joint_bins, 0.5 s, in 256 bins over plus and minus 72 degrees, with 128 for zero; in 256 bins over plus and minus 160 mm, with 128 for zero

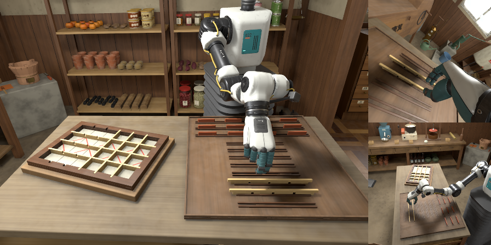R joints 59 -2 63 -11 -82 14, 700 -244 74, 0 0 -100, 96 -27 0, 16, tips 15 32 124, 20 62 125, 4 62 125, -9 38 59, -21 38 55. Torso joints 305. Base. Camera 1192 -557 531, -85 17 -50, 22 98 -3

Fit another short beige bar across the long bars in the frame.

127 128 126 128 130 128 42 128 128 128 128 128 128 128 128 128 128 128 128 128 128 128 128 128 128 128
